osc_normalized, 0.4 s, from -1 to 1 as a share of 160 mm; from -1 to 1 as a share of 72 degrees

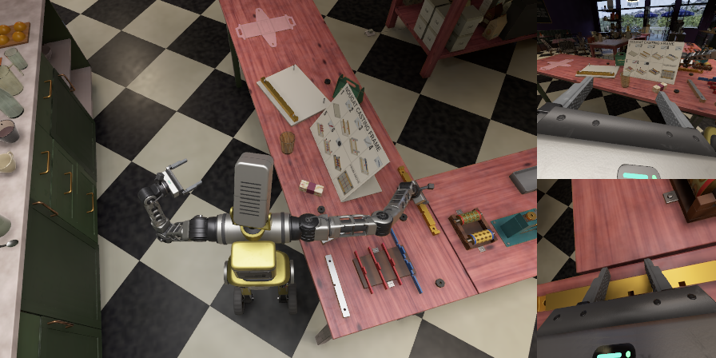R 306 -833 968, 16 -65 -74, -97 -25 1, 60. L 292 270 1281, 60 -79 -11, -79 -57 -23, 110. Base. Camera -465 -102 2547, 49 3 -87, 0 -100 -3

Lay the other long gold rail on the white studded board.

[-0.049, 0.148, 0.001, 0.002, -0.001, -0.101, -0.10, 0.000, 0.000, 0.000, 0.000, 0.000, 0.000, -1.00, 0.000, 0.000, 0.000]
